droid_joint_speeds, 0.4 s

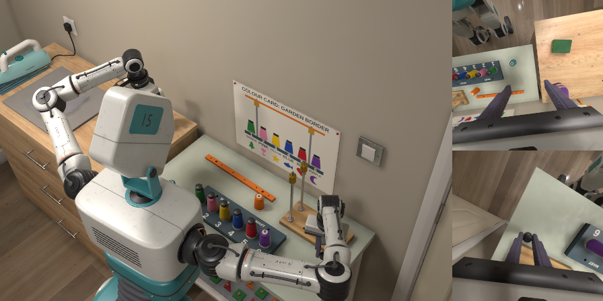R joints 99 76 -111 107 88 -77 18, 405 -407 70, 1 0 -100, -21 98 0, 24. L joints 133 57 -109 100 112 -99 33, 441 310 328, 9 -1 -100, 14 99 0, 90. Torso joints 361. Base. Camera -547 -761 1554, 57 43 -70, 56 -83 -6

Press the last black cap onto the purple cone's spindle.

[0.20, -0.23, 0.07, 0.43, 0.12, -0.20, 0.63, 1.00, 0.00, 0.00, 0.00, 0.00, 0.00, 0.00, 0.00, 0.30, 0.000, 0.000, 0.000, 0.000]
